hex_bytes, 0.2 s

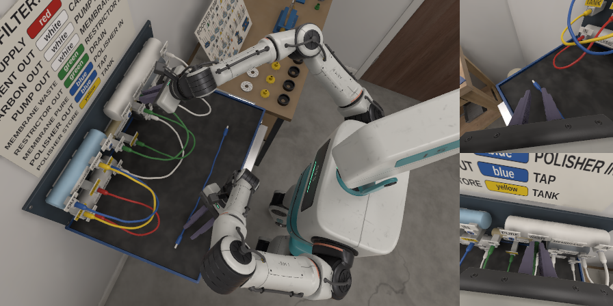R -178 805 498, -65 71 25, 35 0 94, 12. L -26 981 128, -57 70 -42, -60 -1 80, 28. Base. Camera 1030, 9 92 37, 100 -10 0

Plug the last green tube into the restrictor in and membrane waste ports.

7A07E47AB8097CF806FF5800800800800800800C62806800800
